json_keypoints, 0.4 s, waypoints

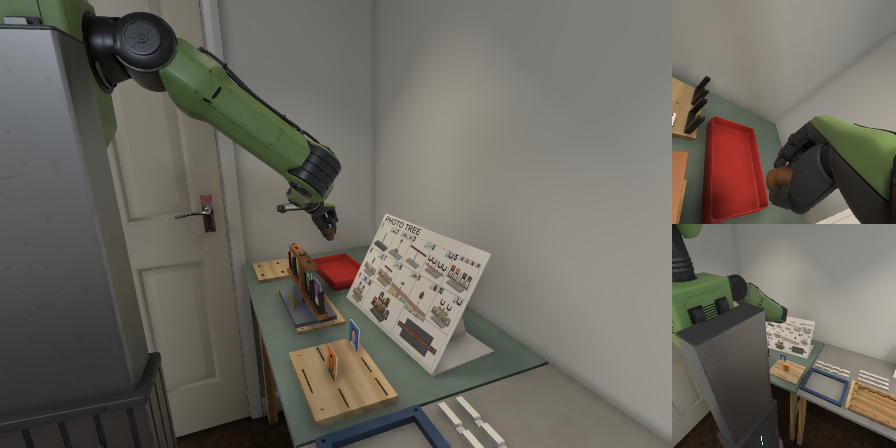R 418 -549 208, 7 -33 -94, 86 -46 22, 20, tips 15 29 124, 24 64 125, 6 65 125, -10 38 59. Base. Camera -659 -306 558, 93 -23 -28, -25 -97 -3
{"arm": {"points": [409.4, -510.1, 320.9, 400.2, -540.0, 203.3, 434.9, -558.5, 212.2], "thumb": [15.5, 29.3, 124.3], "index": [24.2, 63.9, 125.2], "middle": [5.6, 65.4, 125.2], "ring": [-9.9, 37.8, 58.7]}, "base": [0.0, 0.0, 0.000]}

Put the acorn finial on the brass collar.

{"arm": {"points": [368.9, -460.3, 330.9, 368.3, -507.5, 219.8, 393.6, -508.6, 223.1], "thumb": [16.9, 47.1, 118.7], "index": [22.6, 54.8, 122.6], "middle": [5.8, 56.4, 121.9], "ring": [-10.0, 37.7, 59.1]}, "base": [0.2, 0.0, 0.000]}
